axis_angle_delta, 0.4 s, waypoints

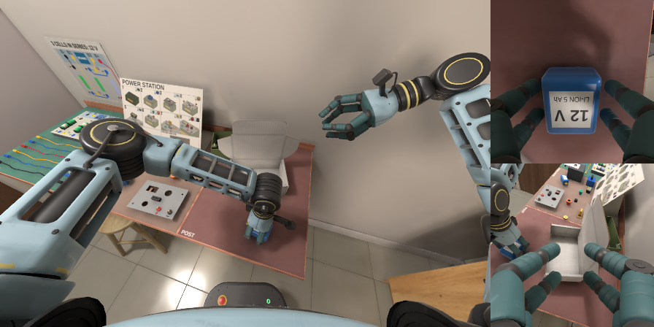R 489 -215 1109, 12 82 -56, 98 0 21, 25, tips 19 -20 131, 19 21 131, -19 21 131, -19 -21 131. L 319 -46 827, 0 1 -100, -90 44 0, 67, tips 19 42 131, 19 -41 131, -19 -41 131, -19 41 131. Base. Camera 131 -1 1368, 65 1 -76, 1 -100 0

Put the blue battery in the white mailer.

right position: 0.1 0.0 0.0; gripper: 2.5; thumb: 0.0 0.0 0.0; index: 0.0 0.0 0.0; middle: 0.0 0.0 0.0; ring: 0.0 0.0 0.0
left position: 0.0 0.0 -0.5; rotation: -0.76 0.55 0.33 0.6; gripper: 5.3; thumb: 0.0 -0.7 0.0; index: 0.0 0.8 0.0; middle: 0.0 0.8 0.0; ring: 0.0 -0.8 0.0
base: 0.0 0.0 0.0
